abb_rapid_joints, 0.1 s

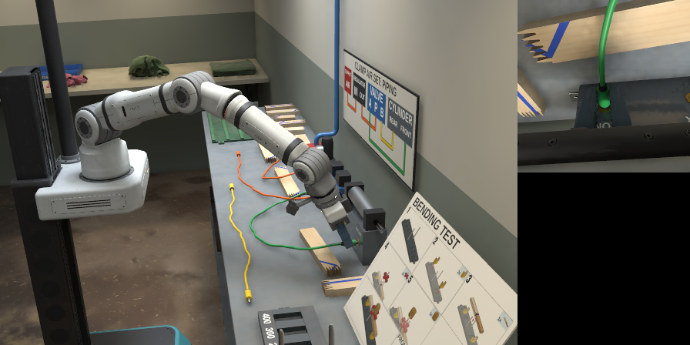R joints 40 66 52 21 46 -54, 701 -464 53, 39 1 -92, -3 100 0, 13. Torso joints 560. Base. Camera 380 -1756 755, 8 93 -36, 99 -10 -4
MoveAbsJ [40.0,65.8,52.4,20.9,46.3,-54.3], vmax, fine, tool0;
g_MoveTo 13.5;
Set_torso [559.7];
Set_base [0.0,0.0,0.0];

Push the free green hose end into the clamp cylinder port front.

MoveAbsJ [39.5,67.4,49.5,22.0,46.2,-54.3], vmax, fine, tool0;
g_MoveTo 0.4;
